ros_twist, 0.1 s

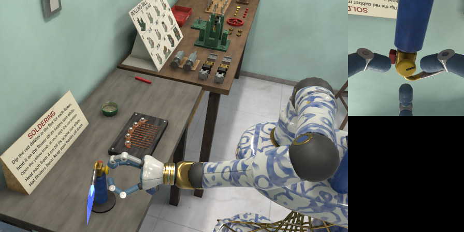R 550 317 137, 97 26 0, -24 90 37, 38, tips 0 -28 133, 23 13 133, -23 13 132. Base. Camera 239 884 821, 19 -77 -61, -96 -29 6

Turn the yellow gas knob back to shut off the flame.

twist: {linear: {x: 0.011, y: 0.002, z: -0.001}, angular: {x: 0.00, y: 0.00, z: 0.00}}
gripper: {position: 0.038}
thumb: {thumb_x: 0.000, thumb_y: 0.000, thumb_z: 0.000}
index: {index_x: 0.000, index_y: 0.000, index_z: 0.000}
middle: {middle_x: 0.000, middle_y: 0.000, middle_z: 0.000}
cmd_vel: {linear: {x: 0.000, y: 0.000}, angular: {z: 0.00}}
